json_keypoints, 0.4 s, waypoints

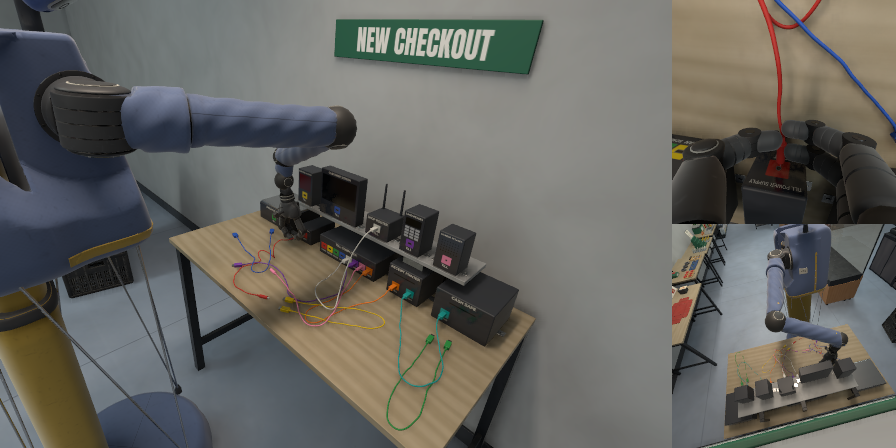R 759 -56 41, 11 -13 -99, 3 99 -13, 0, tips 0 -14 159, 15 6 160, -15 11 160. Base. Camera -145 -1050 787, 68 58 -45, 67 -74 6
{"arm": {"points": [746.0, -40.1, 159.1, 759.0, -65.7, 42.1, 759.6, -45.8, 39.6], "thumb": [0.0, -13.6, 158.9], "index": [15.2, 6.3, 159.7], "middle": [-15.2, 11.2, 160.2]}, "base": [0.0, 0.0, 0.000]}

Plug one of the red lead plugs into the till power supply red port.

{"arm": {"points": [753.5, -41.0, 155.7, 766.6, -66.6, 38.8, 767.1, -46.8, 36.2], "thumb": [0.0, -11.0, 156.9], "index": [15.2, 4.2, 158.5], "middle": [-15.2, 9.7, 159.0]}, "base": [0.0, -0.1, 0.000]}
